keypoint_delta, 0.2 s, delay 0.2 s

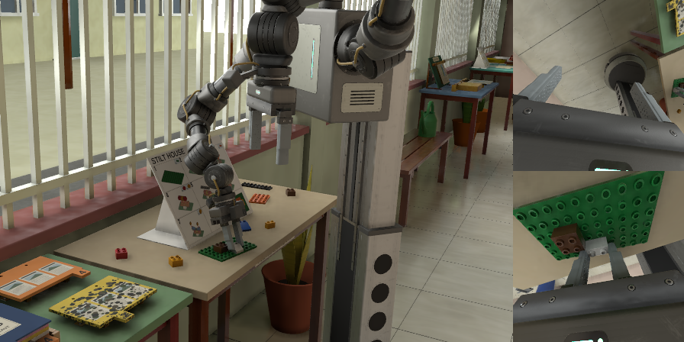R -36 696 1749, 27 94 -22, 64 0 77, 30. L 31 259 1115, 0 100 0, -39 0 92, 110. Base. Camera 725, 1 26 97, 100 -4 0

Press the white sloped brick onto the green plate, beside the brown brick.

R501503501488500487509500512 L500500500 B500500500
